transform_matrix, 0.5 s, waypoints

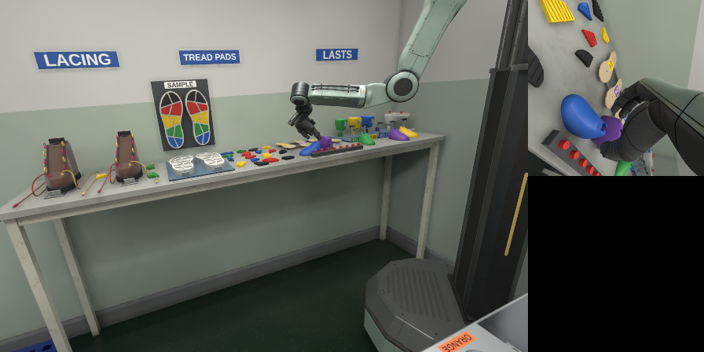R 554 -107 905, -46 -45 -76, 70 -71 0, 60, tips 20 17 149, 31 95 150, 8 96 150, -13 48 79. Base. Camera 293 1084 1111, 38 -87 -31, -92 -38 -7
matrix: 0.543 0.704 -0.458 0.554 0.539 -0.710 -0.453 -0.107 -0.644 -0.001 -0.765 0.905; gripper: 0.060; thumb: 0.020 0.017 0.149; index: 0.031 0.095 0.150; middle: 0.008 0.096 0.150; ring: -0.013 0.048 0.079
base: 0.000 0.000 0.000

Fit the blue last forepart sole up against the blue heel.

matrix: 0.536 0.714 -0.449 0.554 0.549 -0.700 -0.457 -0.108 -0.641 -0.002 -0.768 0.864; gripper: 0.052; thumb: 0.020 0.022 0.149; index: 0.031 0.090 0.150; middle: 0.008 0.091 0.150
